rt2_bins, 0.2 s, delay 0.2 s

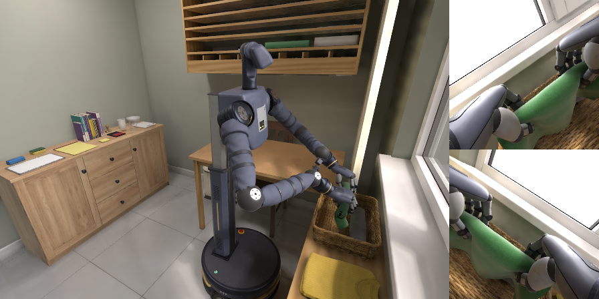R 542 -89 157, 26 21 -94, 94 16 29, 15, tips 15 29 125, 21 60 126, 4 58 126, -12 52 122, -27 54 109. L 545 48 157, 25 -22 -94, -93 20 -29, 15, tips 17 -28 125, 21 -59 126, 4 -56 126, -13 -50 122, -28 -51 110. Base. Camera 469 -1045 788, -44 81 -39, 89 46 -3

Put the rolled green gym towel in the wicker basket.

0 133 128 117 128 120 128 255 128 128 128 128 128 128 128 128 128 128 128 128 128 128 128 134 128 117 127 120 128 254 128 128 128 128 128 128 128 128 128 128 128 128 128 128 128 128 128 128
